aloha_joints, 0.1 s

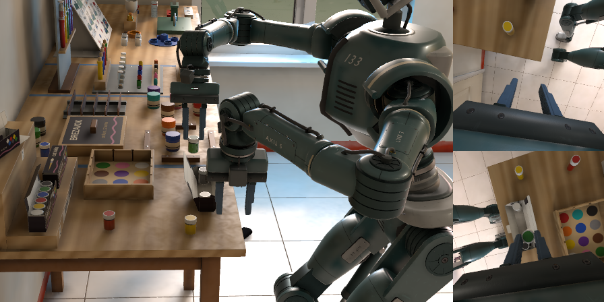R joints 89 38 -84 106 97 -78 -20, 442 -71 145, 2 32 -95, 100 -5 1, 25. L joints 79 67 -74 121 93 -90 -38, 381 250 125, 0 -14 -99, -100 4 -1, 44. Torso joints 343. Base. Camera 536 1478 780, -10 -91 -40, -99 9 4
[1.371, 1.166, -1.294, 2.117, 1.630, -1.579, -0.665, 0.40, 1.553, 0.667, -1.473, 1.850, 1.685, -1.354, -0.350, 0.23, 0.343, 0.000, 0.000, 0.000]

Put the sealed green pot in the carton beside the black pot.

[1.368, 1.166, -1.296, 2.116, 1.626, -1.576, -0.666, 0.40, 1.471, 0.739, -1.512, 1.935, 1.618, -1.288, -0.377, 0.20, 0.345, 0.000, 0.000, 0.000]
